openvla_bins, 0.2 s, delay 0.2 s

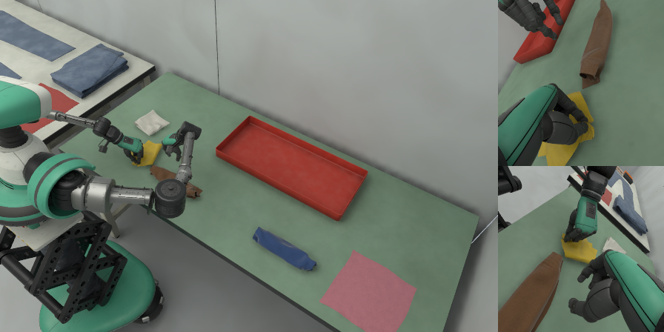R -314 -40 1567, -2 65 76, -83 -43 35, 17, tips 15 25 124, 15 70 126, 6 43 74, -10 40 66, -21 39 60. L -495 -19 1665, -3 66 75, -100 1 -5, 0, tips 13 -43 124, 17 -54 126, 6 -45 63, -10 -43 56, -22 -42 51. Base. Camera 1274, 3 -65 -76

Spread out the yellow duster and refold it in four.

128 128 128 128 128 128 46 128 128 128 128 128 128 128 128 128 128 128 128 128 128 128 130 122 121 128 128 128 1 128 128 128 128 128 128 128 128 128 128 128 128 128 128 128 128 128 128
